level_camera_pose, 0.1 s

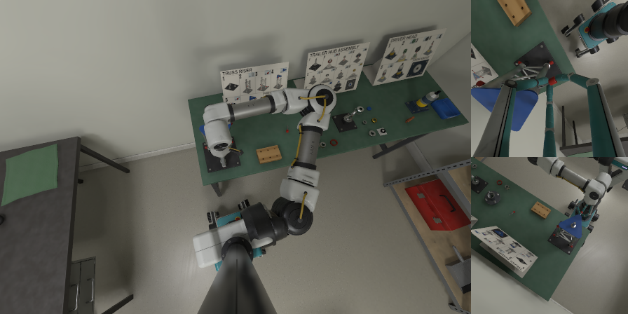R -66 797 314, -3 99 15, -75 8 -66, 14, tips 0 -9 200, 18 10 199, -8 5 201. Base. Camera 1866, 0 93 36, 100 0 0
R483699328497599515425508434014t500500500i500500500m500500500 B500500500

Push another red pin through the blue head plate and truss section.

R483699330497599516425508434000t500505499i497498499m506494497
